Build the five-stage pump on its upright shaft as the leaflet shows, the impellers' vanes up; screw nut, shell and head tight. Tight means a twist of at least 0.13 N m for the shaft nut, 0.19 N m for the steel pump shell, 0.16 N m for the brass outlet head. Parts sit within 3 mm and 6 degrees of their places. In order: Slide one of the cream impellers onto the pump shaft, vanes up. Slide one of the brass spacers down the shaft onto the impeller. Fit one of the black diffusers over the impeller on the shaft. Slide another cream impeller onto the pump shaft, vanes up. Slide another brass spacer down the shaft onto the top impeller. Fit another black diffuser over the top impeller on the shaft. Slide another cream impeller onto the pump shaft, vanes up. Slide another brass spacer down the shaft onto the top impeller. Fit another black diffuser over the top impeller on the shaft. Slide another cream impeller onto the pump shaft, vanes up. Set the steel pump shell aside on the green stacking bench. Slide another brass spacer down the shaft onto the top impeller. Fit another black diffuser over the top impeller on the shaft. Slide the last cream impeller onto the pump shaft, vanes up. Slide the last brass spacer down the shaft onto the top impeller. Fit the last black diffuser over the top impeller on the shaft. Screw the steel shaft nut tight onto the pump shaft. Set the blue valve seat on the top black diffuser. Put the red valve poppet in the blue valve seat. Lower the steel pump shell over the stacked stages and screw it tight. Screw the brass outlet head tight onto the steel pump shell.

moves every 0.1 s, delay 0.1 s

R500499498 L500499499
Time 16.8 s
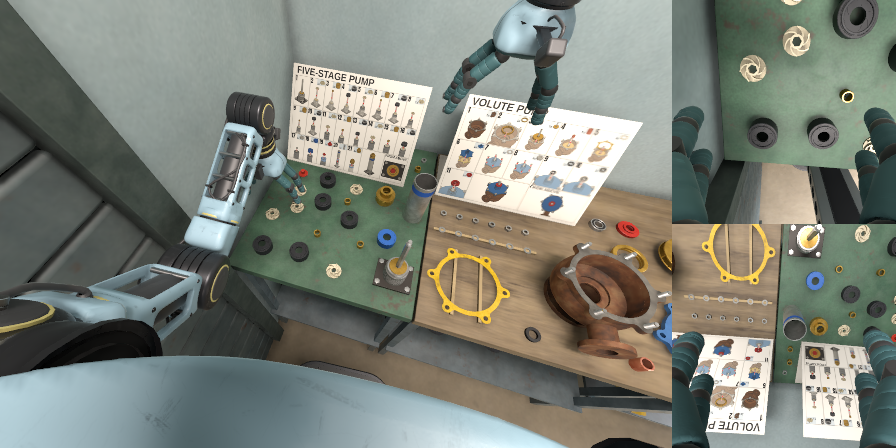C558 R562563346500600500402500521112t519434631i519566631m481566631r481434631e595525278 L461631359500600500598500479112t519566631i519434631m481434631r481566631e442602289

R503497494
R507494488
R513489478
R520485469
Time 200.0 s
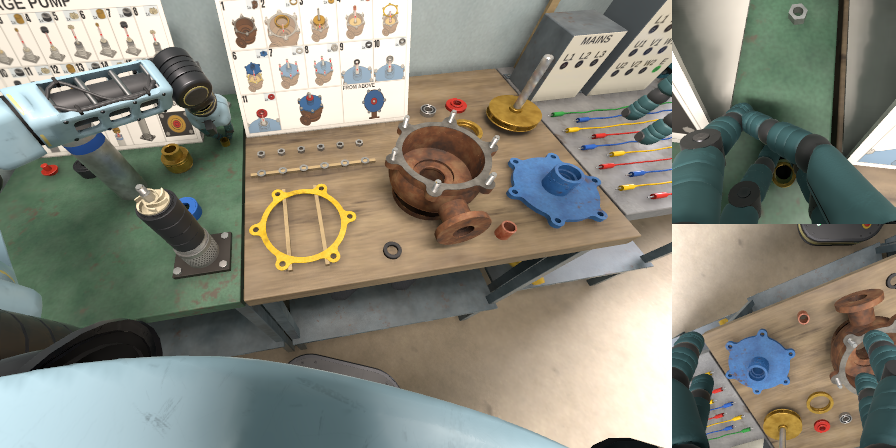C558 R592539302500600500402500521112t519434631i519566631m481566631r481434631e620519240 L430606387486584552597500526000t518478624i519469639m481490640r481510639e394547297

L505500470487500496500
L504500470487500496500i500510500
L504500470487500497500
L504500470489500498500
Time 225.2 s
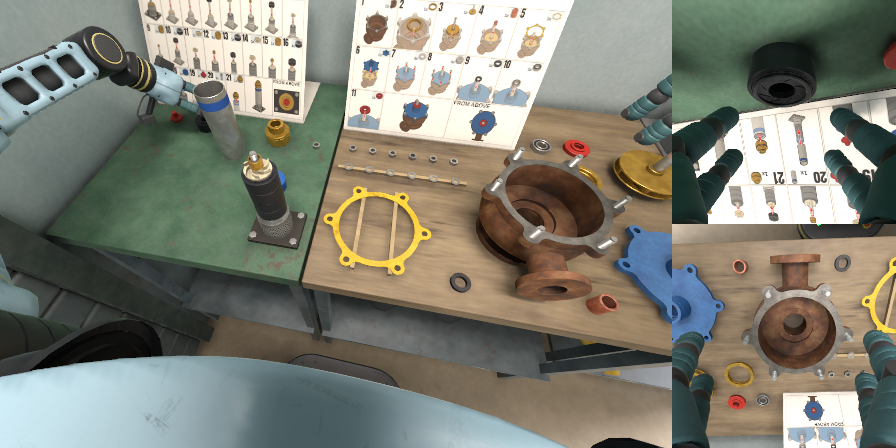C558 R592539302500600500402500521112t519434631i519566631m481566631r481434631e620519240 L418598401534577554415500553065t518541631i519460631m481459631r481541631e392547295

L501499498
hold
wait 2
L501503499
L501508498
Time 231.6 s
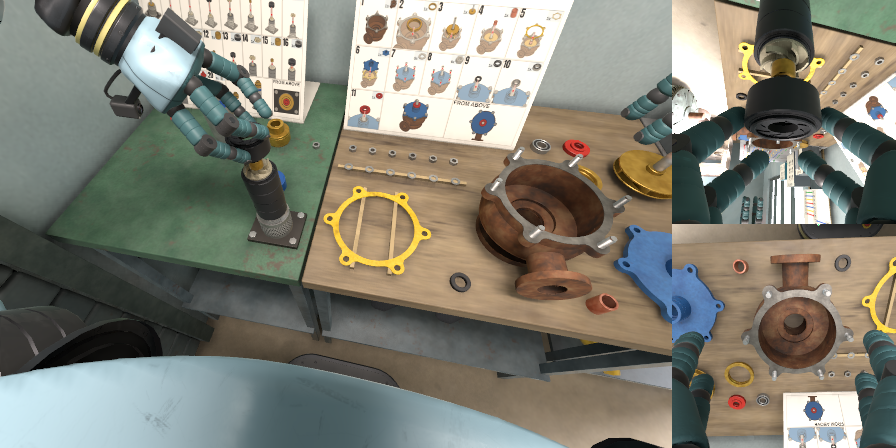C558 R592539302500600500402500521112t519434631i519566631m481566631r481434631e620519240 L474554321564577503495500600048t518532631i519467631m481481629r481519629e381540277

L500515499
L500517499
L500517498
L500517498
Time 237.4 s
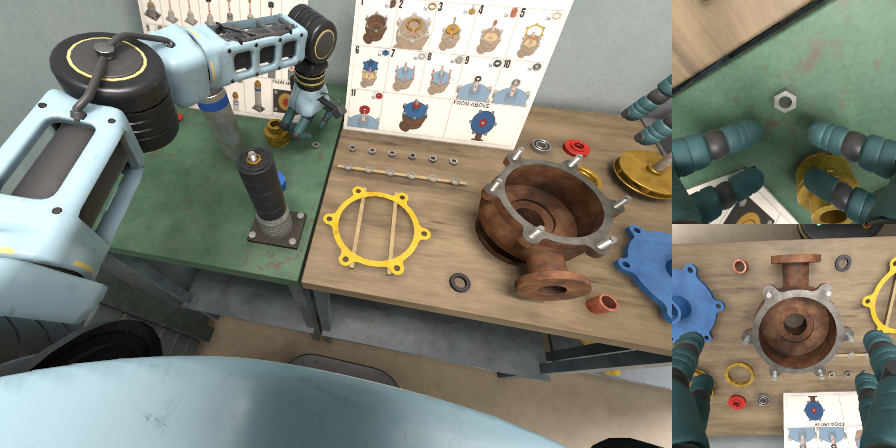C558 R592539302500600500402500521112t519434631i519566631m481566631r481434631e620519240 L484607382489599509436500423027t518522609i519479609m481479609r481521609e443541318

L499518498
L499517498
L499513499
L499508499
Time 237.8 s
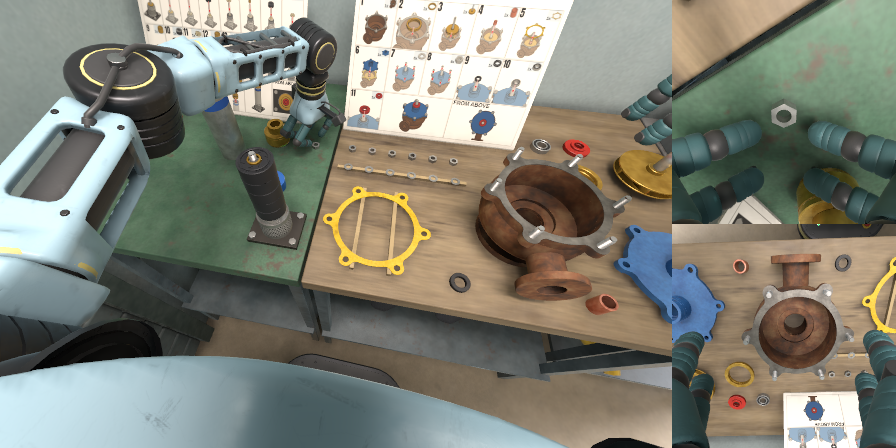C558 R592539302500600500402500521112t519434631i519566631m481566631r481434631e620519240 L484612382489599508435499424027t518522609i519479609m481479609r481521609e443544318

L499504499
hold
hold
hold
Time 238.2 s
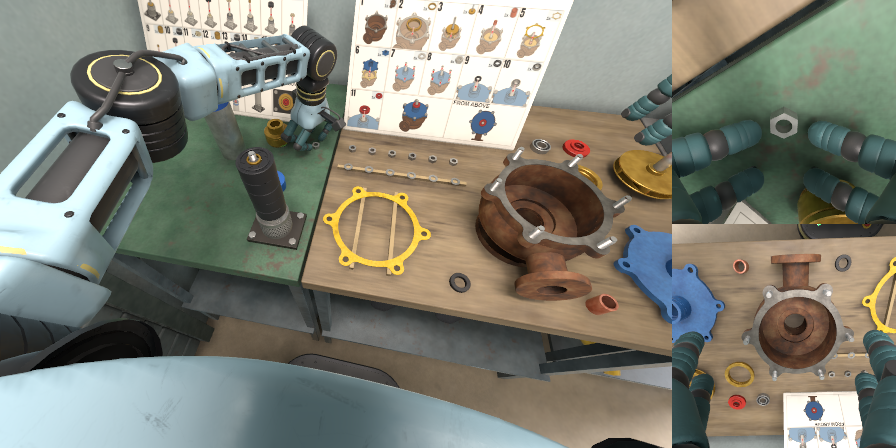C558 R592539302500600500402500521112t519434631i519566631m481566631r481434631e620519240 L484614382489599508435499424027t518522609i519479609m481479609r481521609e444545318

Lt500495500i500505500m500505500r500495500
hold
Lt500495500i500505500m500505500r500495500
Lt500495500i500505500m500505500r500495500
Lt500495500i500505500m500505500r500495500
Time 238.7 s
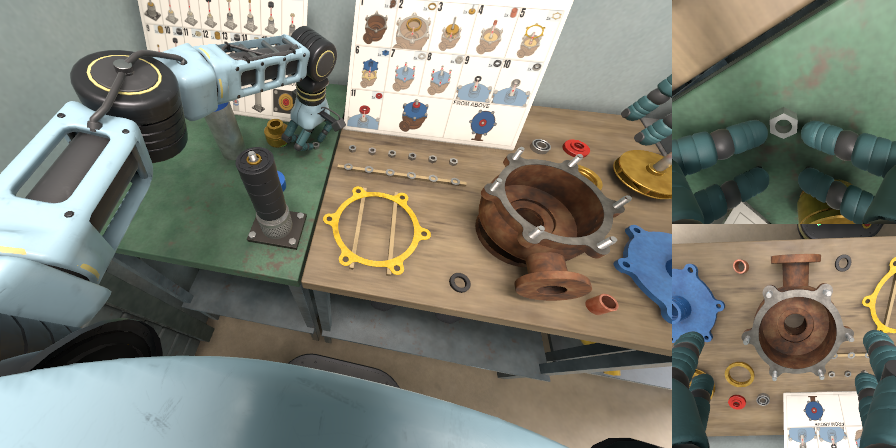C558 R592539302500600500402500521112t519434631i519566631m481566631r481434631e620519240 L484614382489599508435499424018t518517609i519483609m481483609r481517609e443545318

Lt500495500i500505500m500505500r500495500
Lt500495500i500505500m500505500r500495500
Lt500495500i500505500m500505500r500495500
Lt500501500i500499500m500505500r500495500
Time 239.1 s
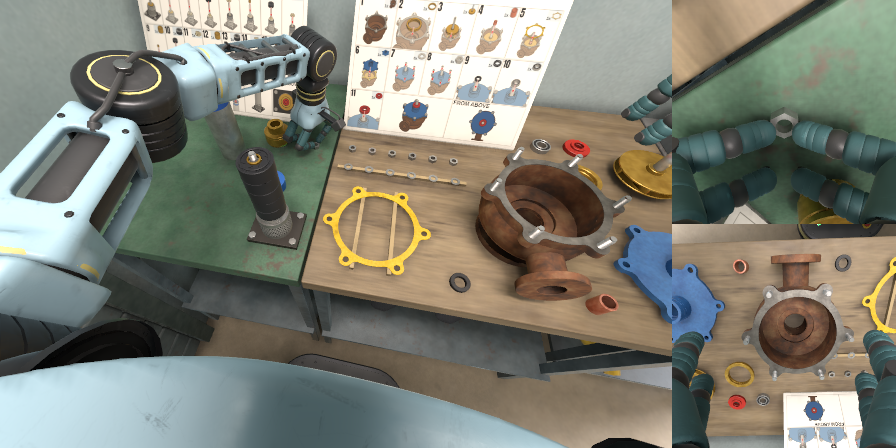C558 R592539302500600500402500521112t519434631i519566631m481566631r481434631e620519240 L484614382489599508435499424008t518512609i519488609m481488609r481512609e443545318

Lm500505500r500495500
Lm500505500r500495500
Lt500498499i500503499m500501499r500499499
Lt500496499i500505498m500502498r500498498
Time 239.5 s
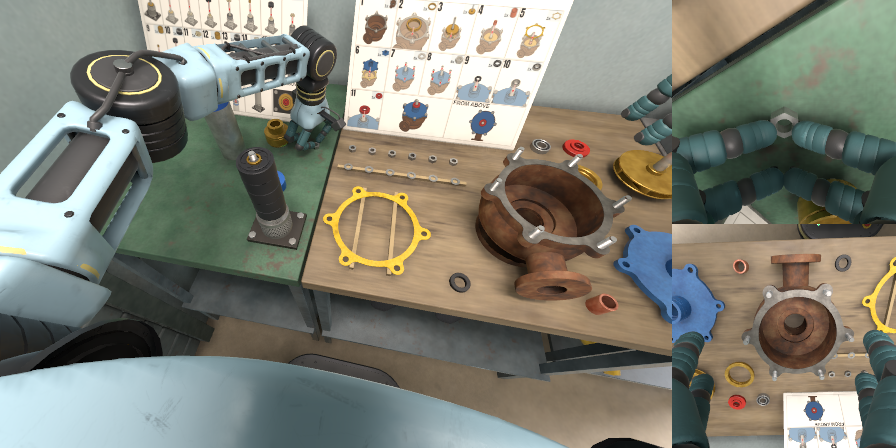C558 R592539302500600500402500521112t519434631i519566631m481566631r481434631e620519240 L484614382489599508435499424008t518512609i519488609m481493609r481507609e444545318

Li500504499m500500498r500500498
Li500503499
Li500504498m500501499r500499499
hold
Lt500497498m500502498r500498498
Li500505497
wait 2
L499489498501499500500
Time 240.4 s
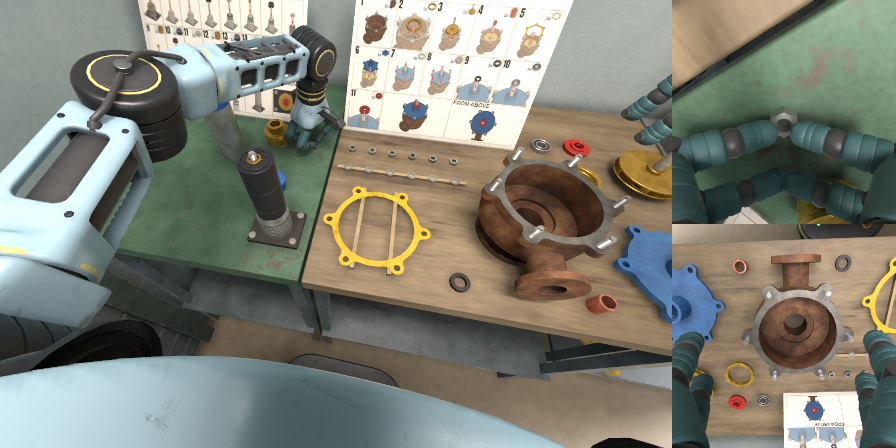C558 R592539302500600500402500521112t519434631i519566631m481566631r481434631e620519240 L484614382489599508435499424007t519511609i519488609m481493607r481507607e443545318

L498477496501497500500e496486500
L496460489500491500500e488475497
L493448479500483500500
L488440467500471500500
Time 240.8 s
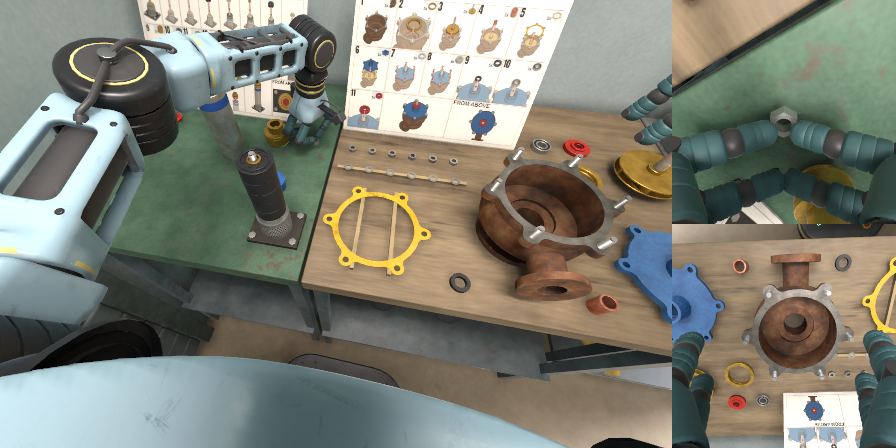C558 R592540302500600500402500521112t519434631i519566631m481566631r481434631e620519240 L484608381489599509438500422007t519511609i519488609m481493607r481507607e441541317

L485438457499462500500
L483441449499455500500e466466486
L484446445499451500500e467470484
L484451443498449500500e469473483
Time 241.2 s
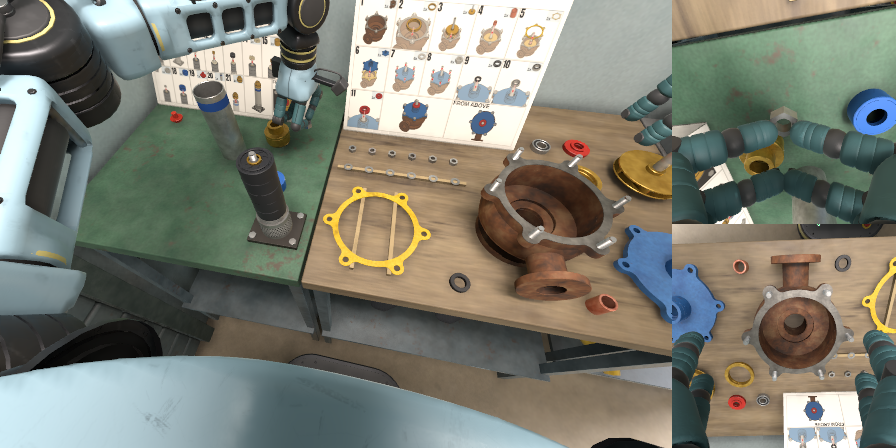C558 R592540302500600500402500521112t519434631i519566631m481566631r481434631e620519240 L480588369487599505471501404007t519511609i519488609m481493607r481507607e430530314

L486455442498449500500e471477482
L487459442498449500500e473479481
L488463443498449501500e474482480
L489466443498449501500e475485480
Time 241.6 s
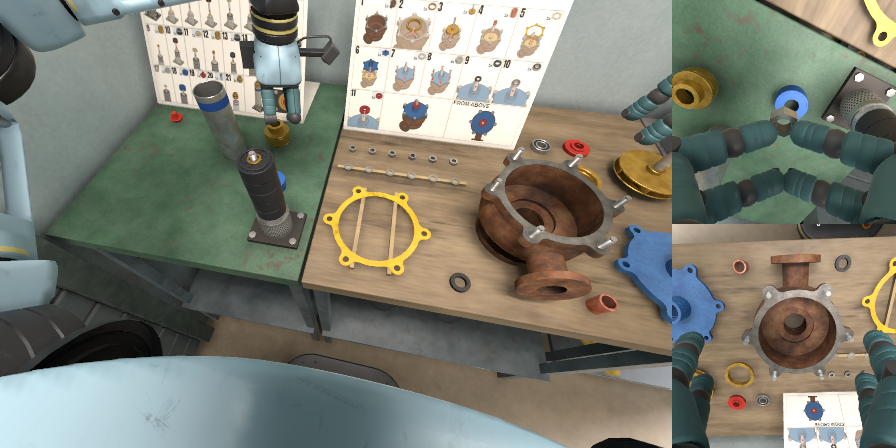C558 R592539302500600500402500521112t519434631i519566631m481566631r481434631e620519240 L475573350488599498529501404007t519511609i519488609m481493607r481507607e419521308

L490469444498449500500e475487479
L491473445498449500500e475488478
L492477447498450500500
L493484453498455500500
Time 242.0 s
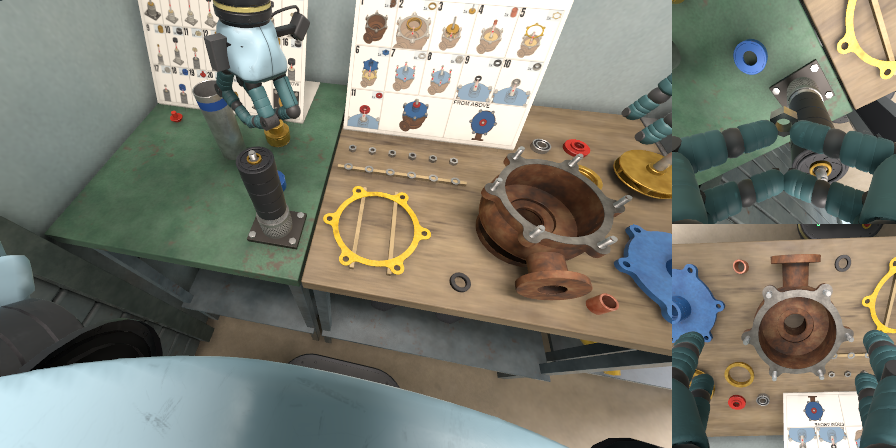C558 R592539302500600500402500521112t519434631i519566631m481566631r481434631e620519240 L472562332492599491577501436007t519511609i519488609m481493607r481507607e409516300

L495491460498461500500
L496500470498471500500
L498506479498479500500
L499506488
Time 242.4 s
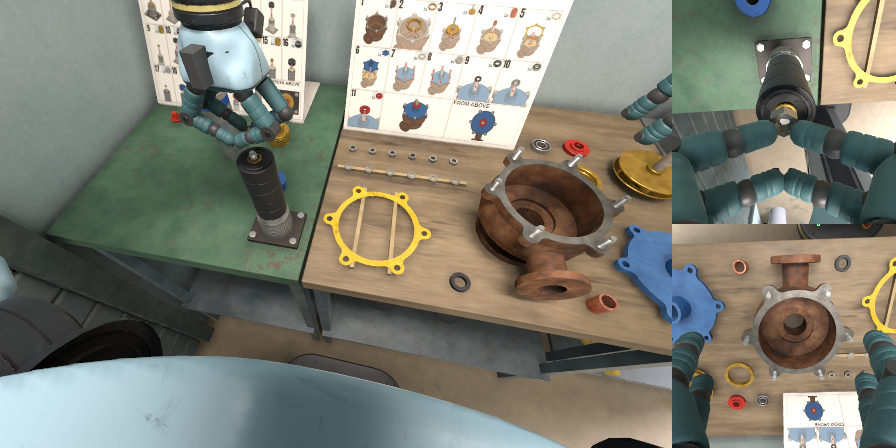C558 R592539302500600500402500521112t519434631i519566631m481566631r481434631e620519240 L471559318497599488597500477007t519511609i519488609m481493607r481507607e402515295

L499504494
L499501497499498500500i500504498m500501500r500499500
Li500503498m500500501r500500501
Lt500498499
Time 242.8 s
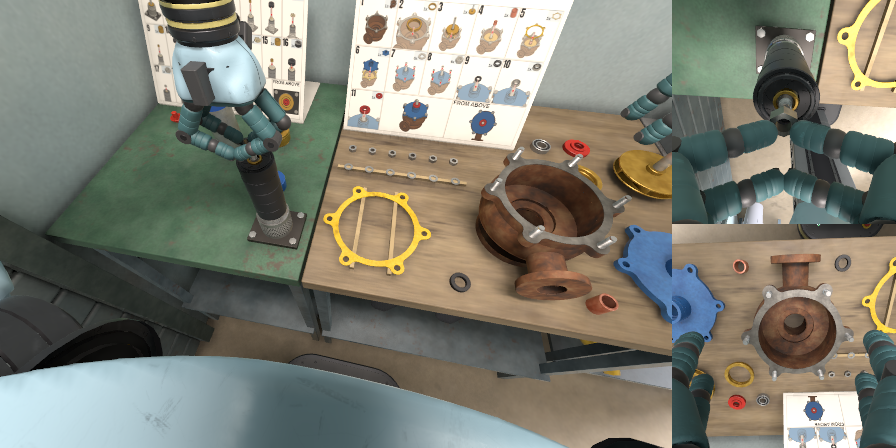C558 R592539302500600500402500521112t519434631i519566631m481566631r481434631e620519240 L470560315499599486599500487007t519511609i519488609m481493607r481507607e401515293

hold
L500500500m500501499r500499499
L501501500
L502504500
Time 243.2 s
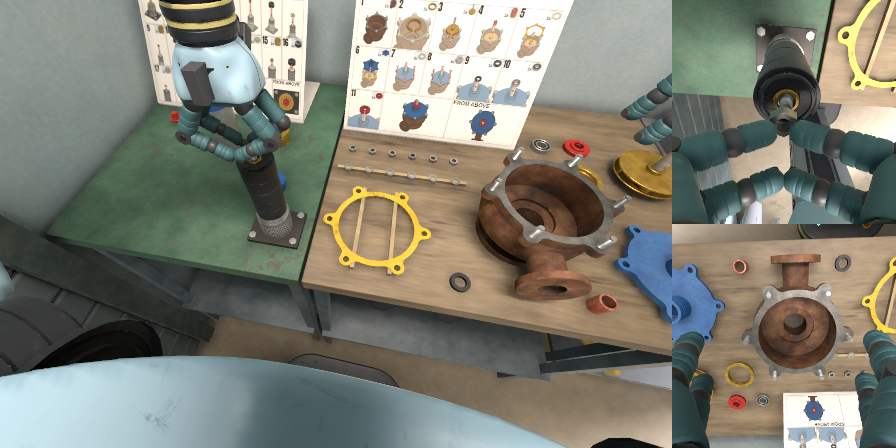C558 R592539302500600500402500521112t519434631i519566631m481566631r481434631e620519240 L470560315499599486599500488007t519511609i519488609m481493609r481507609e401515294

L501507500
L500509499
L500509499
L499507499
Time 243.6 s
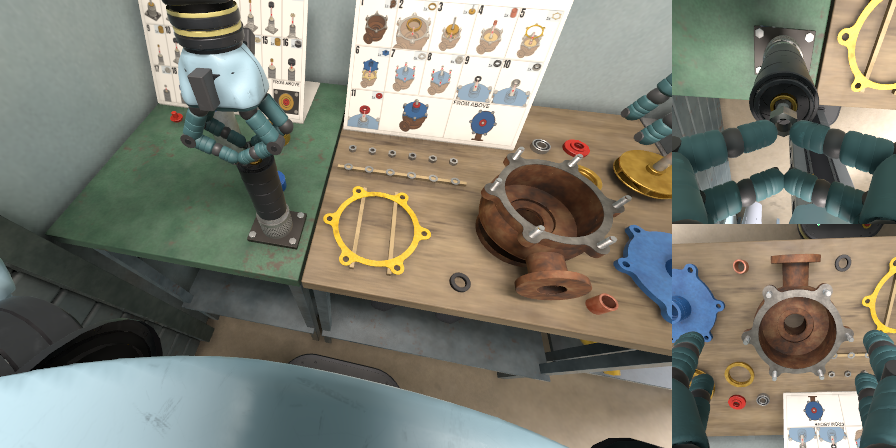C558 R592539302500600500402500521112t519434631i519566631m481566631r481434631e620519240 L471562315499599486599500488007t519511609i519488609m481493608r481507608e401516294

L499504499
hold
hold
L499501499500504500500i500505498m500502499r500498499
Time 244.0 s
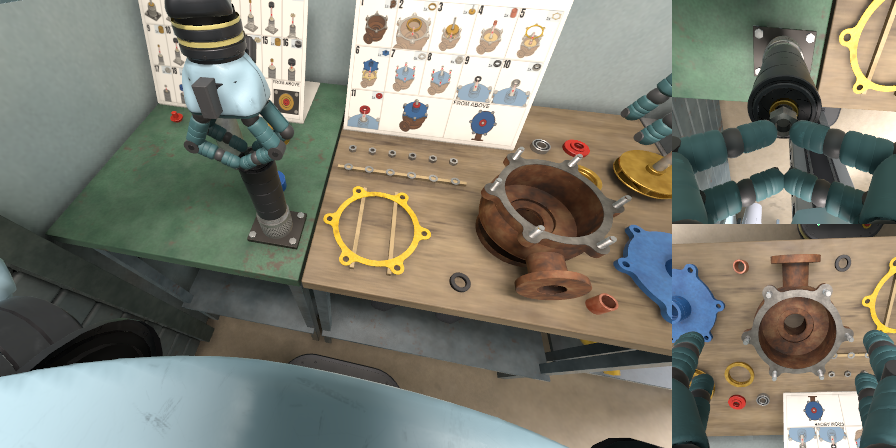C558 R592539302500600500402500521112t519434631i519566631m481566631r481434631e620519240 L471564315499599486599500488007t519511609i519488609m481493608r481507608e401517294

L498501499500509500500t500497498i500506497m500503498r500497498
L497501500500519500500t500496497i500507496m500504497r500496497e502499501
L495501500500528500500t500495497
L493500502500541500500i500508495m500505497r500495497
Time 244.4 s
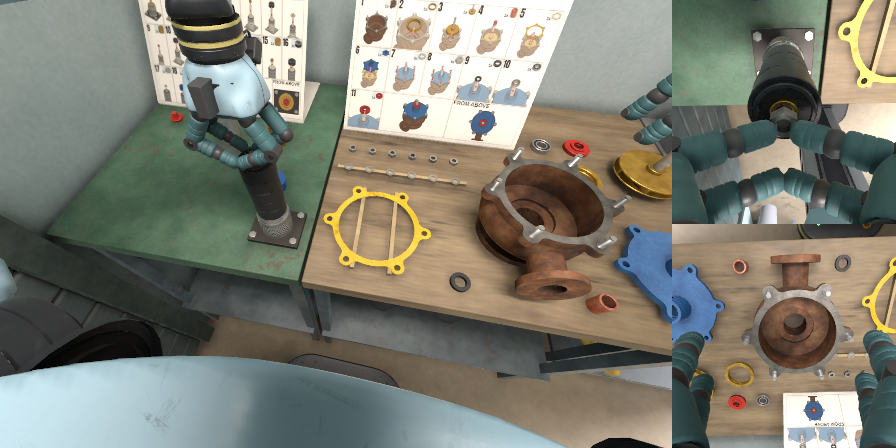C558 R592539302500600500402500521112t519434631i519566631m481566631r481434631e620519240 L470564315497599486597500475006t519511609i519488609m481494608r481506608e401517295

L492500503500551500500t500494496i500509494m500505496r500495496
L492501506500561500500e503504506
L492501508500567500500e502504505
L494501510500571500500e502505505
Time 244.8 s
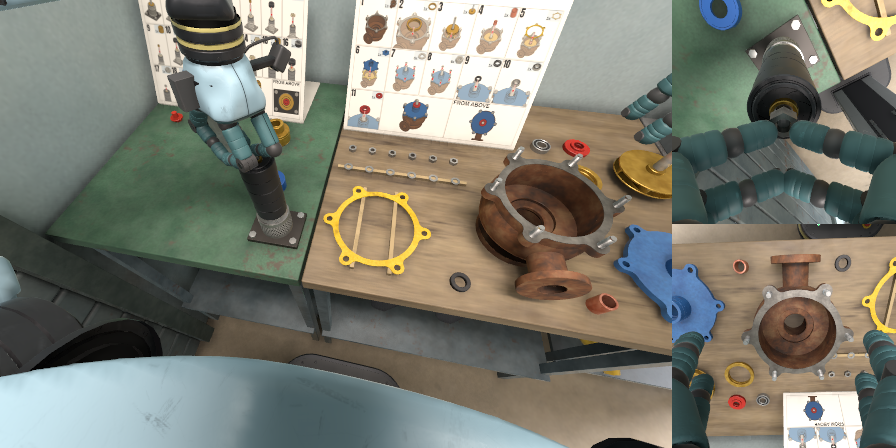C558 R592539302500600500402500521112t519434631i519566631m481566631r481434631e620519240 L468564317490599491566500425006t519511609i519488609m481494607r481506607e402518296

L496500511500572500500e501507504
L498500512500572500500e500508504
L501500512500573500500e499508503
L503500511501573500500e498509503
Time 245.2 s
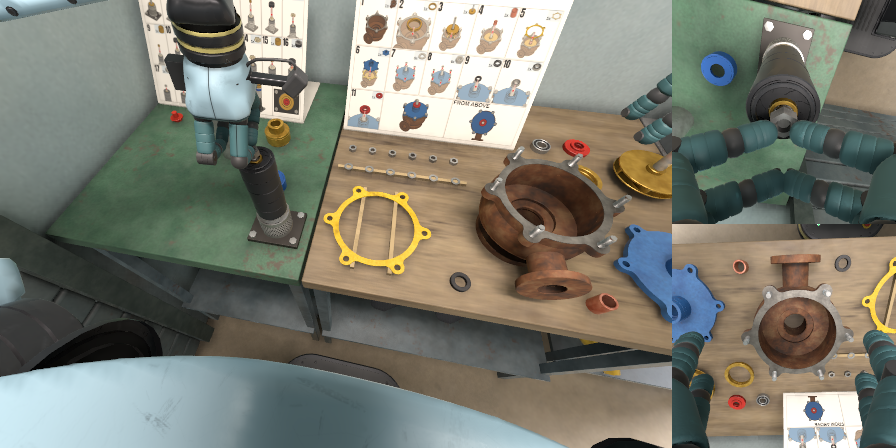C558 R592539302500600500402500521112t519434631i519566631m481566631r481434631e620519241 L466564321487599501489500401006t519511609i519488609m481494607r481506607e402520297

L506500510501572500500e497508502
L508500509501572500500e497509502
L510500507500572500500e497508501
L511500505500572500500e497509501
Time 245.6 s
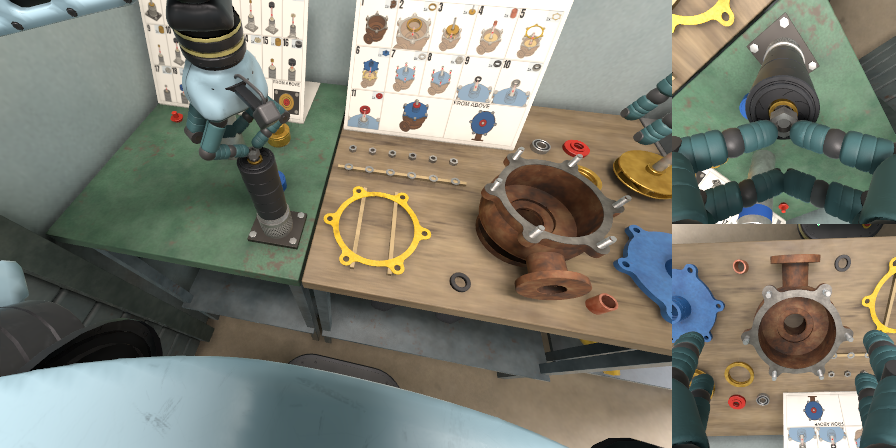C558 R592539302500600500402500521112t519434631i519566631m481566631r481434631e620519240 L468564325492599511419500442006t519511609i519488609m481494607r481506607e401523298

L512500503501572500500e496510501
L512500500501572500500e496509501
L512500498501572500500e497509501
L511500495500572500500e497509501
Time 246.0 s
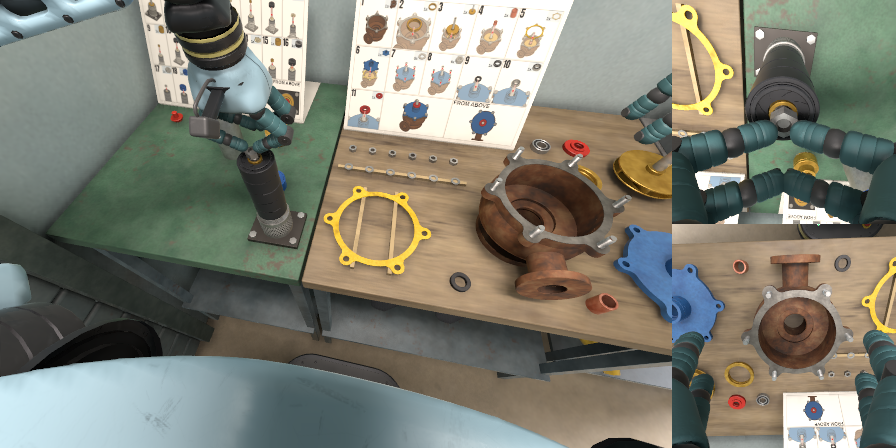C558 R592539302500600500402500521112t519434631i519566631m481566631r481434631e620519241 L472564326503599514402500521006t519511609i519488609m481494607r481506607e399526298

L510500493500572499500e498508501
L509500491500572499500
L507500489500572499500
L504500488500572500500
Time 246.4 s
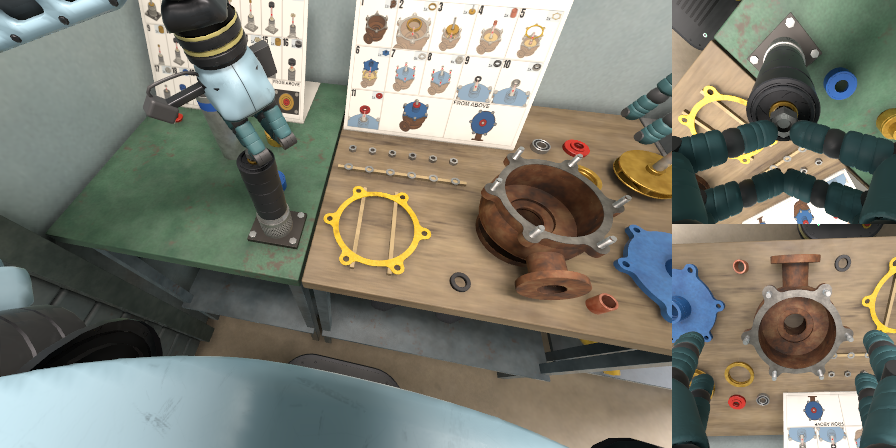C558 R592539302500600500402500521112t519434631i519566631m481566631r481434631e620519241 L476564323512599507450500587006t519511609i519488609m481494607r481506607e398528298

L502500488500572500500e503507505
L499500487500572499500e504507505
L497500488500572499500e504505505
L496500489500566499500e504505505
